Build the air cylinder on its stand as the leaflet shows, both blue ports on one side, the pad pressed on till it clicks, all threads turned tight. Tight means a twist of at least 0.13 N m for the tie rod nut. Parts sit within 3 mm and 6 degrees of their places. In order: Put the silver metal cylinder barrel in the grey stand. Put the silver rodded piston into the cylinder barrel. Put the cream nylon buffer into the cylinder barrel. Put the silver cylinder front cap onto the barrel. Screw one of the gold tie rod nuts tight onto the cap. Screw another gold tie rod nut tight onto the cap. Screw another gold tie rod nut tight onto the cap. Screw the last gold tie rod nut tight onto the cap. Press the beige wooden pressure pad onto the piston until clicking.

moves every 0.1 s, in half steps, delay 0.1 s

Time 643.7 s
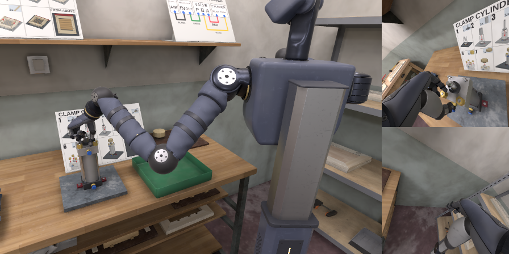C522 R608572571500600500504500600096t515488623i521606624m504606625r487607622l472604602e683547531 L402605460499600500597500476017t515474624i515428626m506457574r490460566l479461559e483594413

L504502452i499512498
R500498496 L482502453i499516498
L464502460i497519497
R497494488 L461506478i497518496
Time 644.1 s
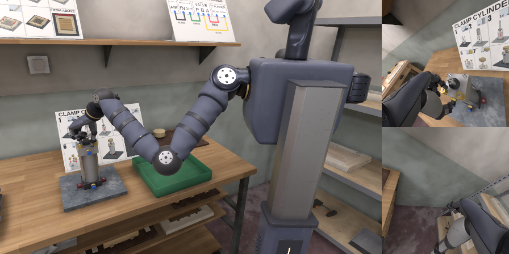C522 R608572572500600500505500600096t515488623i521606624m504606625r487607622l472604602e683547531 L403605459499600501596501473019t515474624i519424627m506457574r490460566l479461559e485595412

L468514498i497517496e477488511
R496496492 L483514513i499513497
R506500502 L497502520
L505498516i499502500
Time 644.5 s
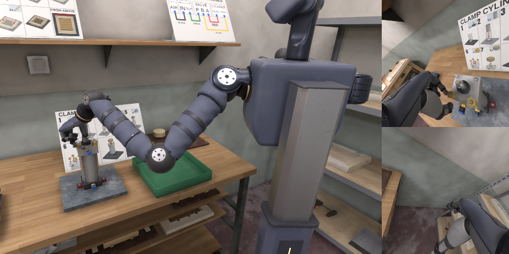C522 R606571570500600501504499600096t515488623i521606624m504606625r487607622l472604602e682547531 L396606456500600500597500477010t515474624i516441623m506457574r490460566l479461559e481592413

R508502502 L506496508i498500500
Li498500500
Li498500500
L500500498i498499500
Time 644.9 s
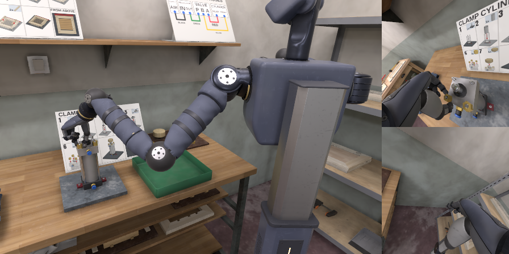C522 R608572571500600500504500600096t515488623i521606624m504606625r487607622l472604602e683547531 L396606459500600500597500477011t515473624i515438625m506457574r490460566l479461559e481592414

R500502502 L500500498i498498500
L500498498i498497500
R500500500 L500486498i499496500
L500476498i500497500
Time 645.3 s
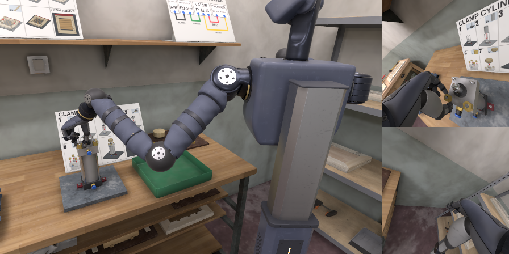C522 R608572571500600500504500600096t515488623i521606624m504606625r487607622l472604602e683547531 L396606459500600500597500477012t515473624i515436625m506457574r490460566l479461559e481592414

L500490500
L502510500
L502516500i500499500
L500512500
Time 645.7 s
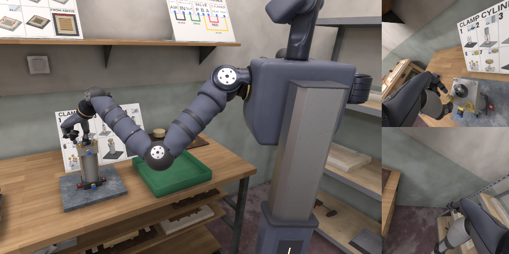C522 R608572571500600500504500600096t515488623i521606624m504606625r487607622l472604602e683547531 L396604458500600500597500477013t515473624i515434625m506457574r490460566l479461559e480592414

hold
L500502500
hold
L500500500
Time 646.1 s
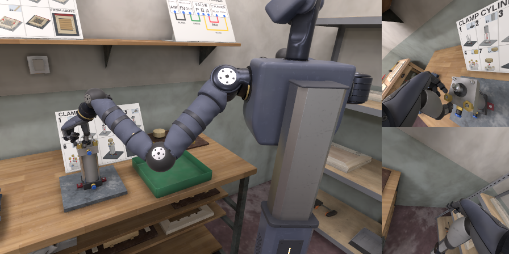C522 R608572571500600500504500600096t515488623i521606624m504606625r487607622l472604602e683547531 L396606458500600500597500477014t515474624i515433625m506457574r490460566l479461559e481592414

L500500500500496500500t500499500i499501500
L500500500500482500500t501493499i501505499m500500499
L500498500500468500500t500499500i500501500m501500500
L500498500500476500500t501492498i501507498m500500499r500500499l500499500
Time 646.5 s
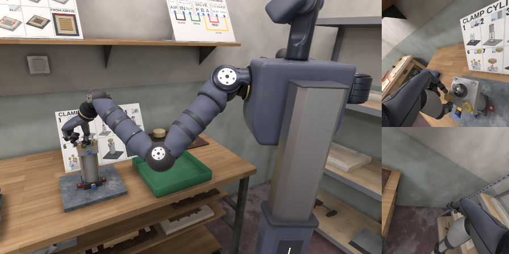C522 R608572570500600500504500600096t515488623i521606624m504606625r487607622l472604602e683547531 L396606458500600500599500486009t515470624i516436624m506457574r490460566l479461559e481593415

Lt499502501i499498501m500500501r500500501
Lt500495499i500504499m500500499r500500499
Lt501491498i501508498m500500497r500500497l501500497
Lt500498501i500501501m500500501r500500501l500500501
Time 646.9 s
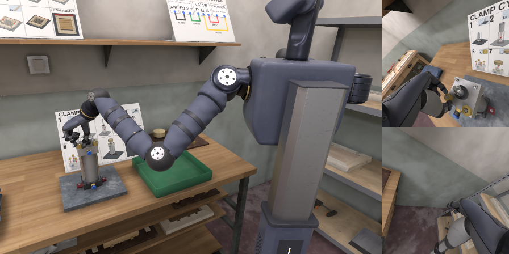C522 R608572571500600500504500600096t515488623i521606624m504606625r487607622l472604602e683547531 L396606458500600500600500493006t515468624i516438624m507457573r490460565l479461559e480593416

L500502500t500497500i500501500m500500501r500500501l500500501
Lt501484495i502514495m500500499r500499499l500500499
L498502498t503472487i505526487m500500497r500500497
Lt504470485i506528486m500500497r500500497
Lt504468485i506529486m500500497r500500497l501499498
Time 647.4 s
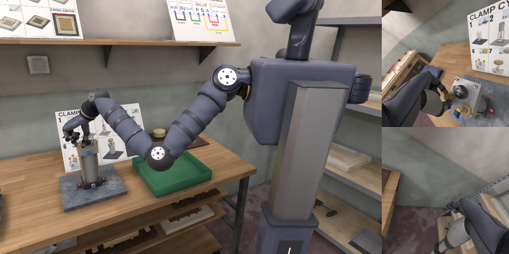C522 R608572571500600500504500600096t515488623i521606624m504606625r487607622l472604602e683547531 L396606458500600500600500493003t515466624i516440624m507457572r490460564l479461557e480593416

Lm500500497r500500497l501499498
Lm500500497r500500497l501499498
Lm500500497r500500497l500500498
hold
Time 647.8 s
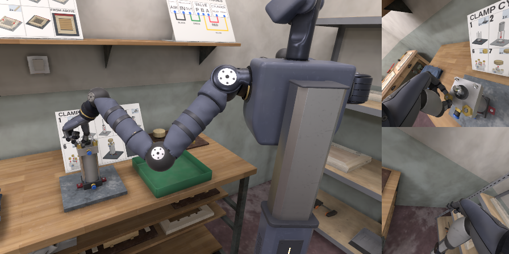C522 R608572571500600500504500600096t515488623i521606624m504606625r487607622l472604602e683547531 L396606458500600500600500493003t515466624i516441624m507456568r490460560l479460555e480593416

Lm500500497r500499497l500500498
hold
hold
Lm500499498r499499499l500499499
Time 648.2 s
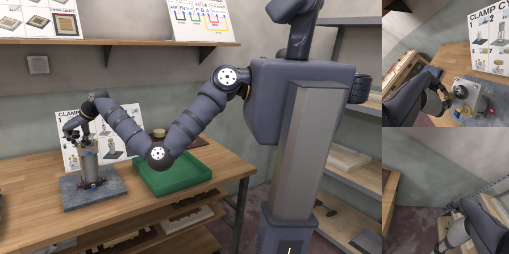C522 R608572571500600500504500600096t515488623i521606624m504606625r487607622l472604602e683547531 L396606458500600500600500493003t515466624i516441624m507456565r490459557l479460552e480593416

hold
L500500500500504500500
L500500500500524500500r500498499l500499499
L500500500500546500500
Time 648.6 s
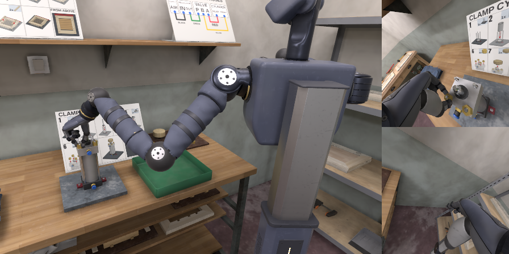C522 R608572571500600500504500600096t515488623i521606624m504606625r487607622l472604602e683547531 L396606458500600500599500489003t515466624i516440624m507455563r490458556l478459552e480593416

L500500500500554500500
L498500498500556500500
L500500500500556500500
L500500500500552500500
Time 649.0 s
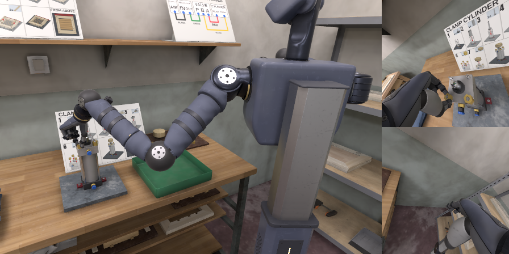C522 R608572571500600500504500600096t515488623i521606624m504606625r487607622l472604602e683547531 L396606458500600499587500451003t516466624i516440624m507455563r490457556l478458551e480591412

L500500500502534500500
hold
L500500500
hold
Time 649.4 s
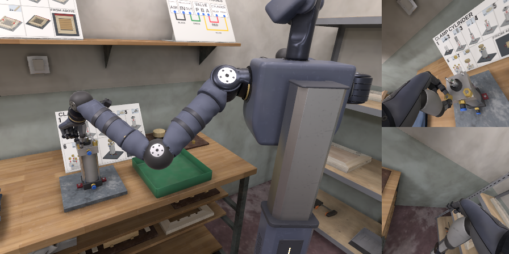C522 R608572571500600500504500600096t515488623i521606624m504606625r487607622l472604602e683547531 L396606458500600500575500434003t516466624i516440624m507455563r490457556l478458551e479589411

hold
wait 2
L500500500498528500500
L500500500498556500500
L500500500500564498500
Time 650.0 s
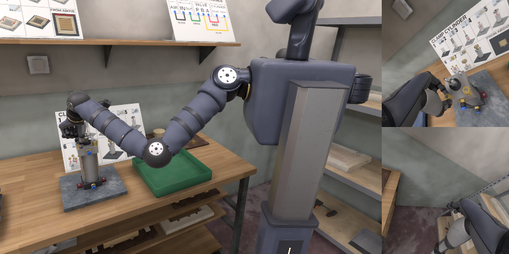C522 R608572571500600500504500600096t515488623i521606624m504606625r487607622l472604602e683547531 L396606458500600499565499424003t516465624i516440624m507455563r490457556l478458551e478588411

L500500500502560498500
L500500500500538500500
hold
L502500500500502500500t501469485
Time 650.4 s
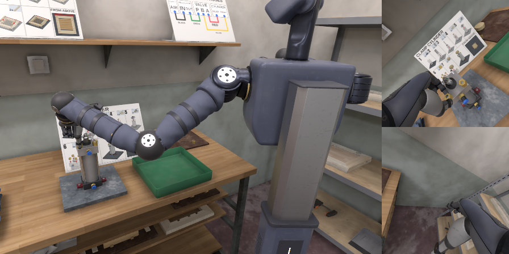C522 R608572570500600500504500600096t515488623i521606624m504606625r487607622l472604602e683547531 L396606458500600500535499406003t517465624i516440624m507455563r490457556l478458551e473582413

hold
hold
Lt500476490i504523490
Lt500492498i502508498
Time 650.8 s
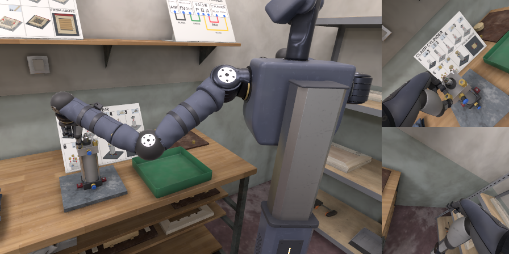C522 R608572570500600500504500600096t515488623i521606624m504606625r487607622l472604602e683547531 L396606458500600500535500406003t517465624i516440624m507455563r490457556l478458551e473582413

Lt500501500i499499500
L502500502500496500500t501502500i497498500
L500500502500474500500t501502500i499497500
L500500502500450500500i499498500
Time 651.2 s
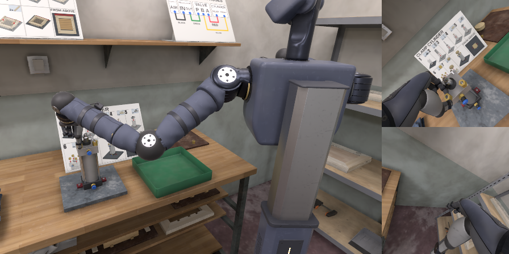C522 R608572571500600500504500600096t515488623i521606624m504606625r487607622l472604602e683547531 L396606458500600500539500408007t516468624i517438625m507455563r490457556l478458551e473582413

L502500500500440500500i499500500
L502500500500438502500t501500499i499502499
L500500502500436502500
L500500502500436500500t501499499
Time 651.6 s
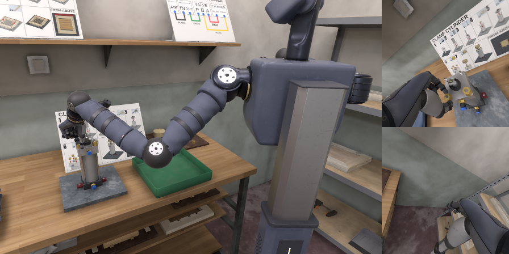C522 R608572570500600500504500600096t515488623i521606624m504606625r487607622l472604602e683547531 L396606458500600500575500434009t517470624i515437625m507455563r490457556l478458551e479587411

L500500500500438500500i500502500
L500500500500438500500
L500498500500438500500i500501500
L500498500500442500500
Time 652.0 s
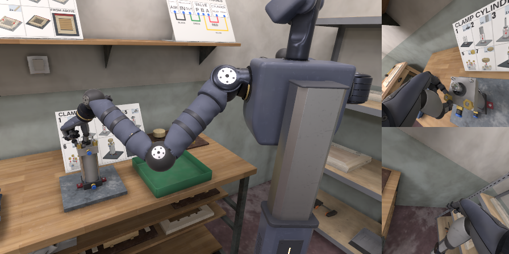C522 R608572570500600500504500600096t515488623i521606624m504606625r487607622l472604602e683547531 L396606459500600500597500476007t517469623i515438624m507455563r490457556l478458551e481591413

L500500500500464500500
Lt500500501
hold
hold
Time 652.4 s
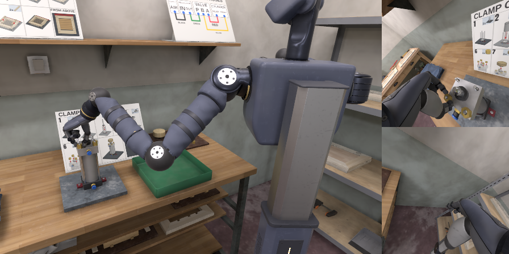C522 R608572571500600500504500600096t515488623i521606624m504606625r487607622l472604602e683547531 L396606459500600500600500498008t517470624i515438624m507455563r490457556l478458551e480593416

Lt500499500
L500500500500498500500
Lt498500500i500501501m499501512r500503511l501503509
hold
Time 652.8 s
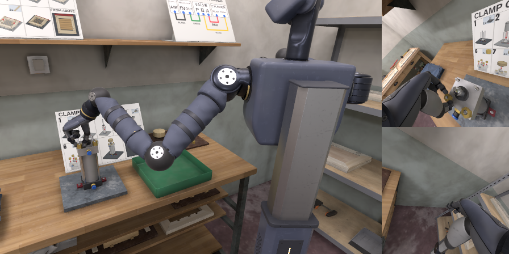C522 R608572571500600500504500600096t515488623i521606624m504606625r487607622l472604602e683547531 L396606458500600500600500499008t517470624i515438624m507456563r490457556l478458551e480592416

Li500502501r500502508
Li500505500
Li500503500
Lt501488497i502512496m500500498r500500499l500500499
Lt502475491i504524489m500500497r500500497l500500497
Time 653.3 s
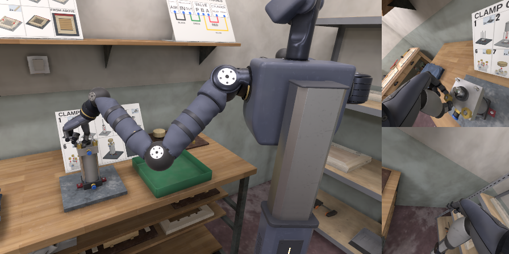C522 R608572571500600500504500600096t515488623i521606624m504606625r487607622l472604602e683547531 L396606459500600500600500499007t515470624i515440626m506457575r490460566l479461560e480592416

Lt504466485i507532482m500500497l501500497
Li504531483m500500497r500500497
Lt504467485i501531483m500500497r500500497l501499498
Lt506467485m500500497l501500498
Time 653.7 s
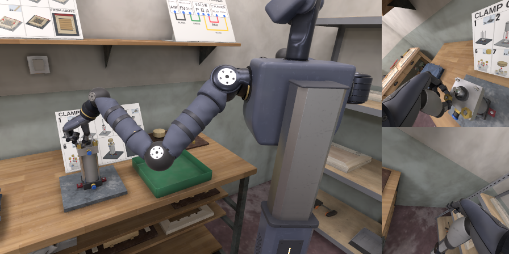C522 R608572571500600500504500600096t515488623i521606624m504606625r487607622l472604602e683547531 L396606459500600500600500499003t514467624i517442625m506456571r490460563l479461557e480593416

Lt507470487i505528486m500500497r500500497l500500498
Lt506478492i503521491m500500497l500500498
Lt505482494i502517493m500500497r500499497l500500498
Lt505478492i504520491m500500497l500499498
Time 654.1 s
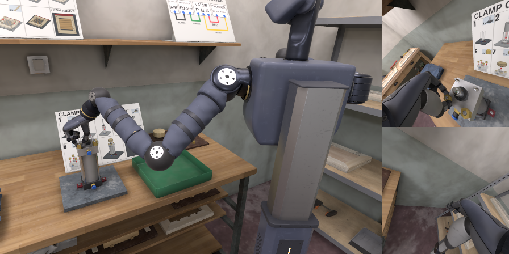C522 R608572571500600500504500600096t515488623i521606624m504606625r487607622l472604602e683547531 L396606459500600500600500498004t514467624i516442625m506456567r490460560l479460554e480593416

Lt506474490i505524489m500500497r500499498l500499498
Lt505476491i503523490r500499498
Lt503485495i500515494m500499498l500499499
Lt504481494i503517493r499499499l500499499
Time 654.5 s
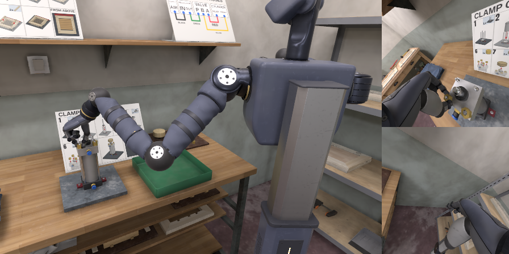C522 R608572571500600500504500600096t515488623i521606624m504606625r487607622l472604602e683547531 L396606459500600500600500498004t515467624i516442625m506456564r490459557l479459552e480593416

Lt504478492i504521491r499498499
Lt505473489i505526488
Lt504475490i503525489
Lt503483494i500517493
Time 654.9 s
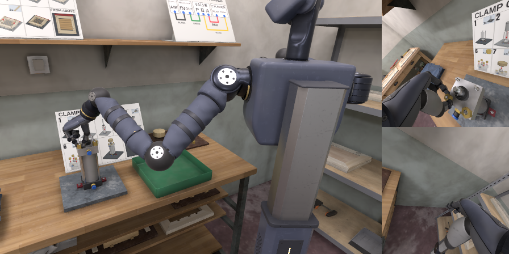C522 R608572570500600500504500600096t515488623i521606624m504606625r487607622l472604602e683547531 L396606458500600500600500499004t516467624i518441625m506455563r490457556l478458551e480593416

Lt503482494i502518493
Lt504478492i503521491
Lt503485495i502515494
Lt503482494i503518493
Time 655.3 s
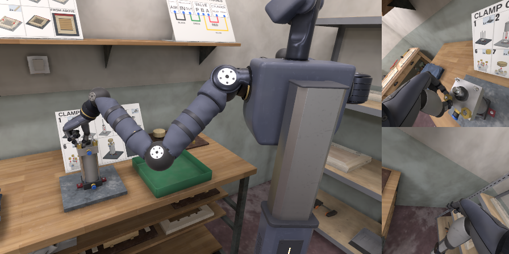C522 R608572571500600500504500600096t515488623i521606624m504606625r487607622l472604602e683547531 L396606459500600500600500498004t516467624i516441625m506455562r490457556l478458551e480593416

Lt504476491i505523490
Lt504473489i505526488
Lt505470487i506529486
Lt505467485i507531484
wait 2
L500500498500528500500
L500500498500554500500
L500498498500564500500t503471487i506529486
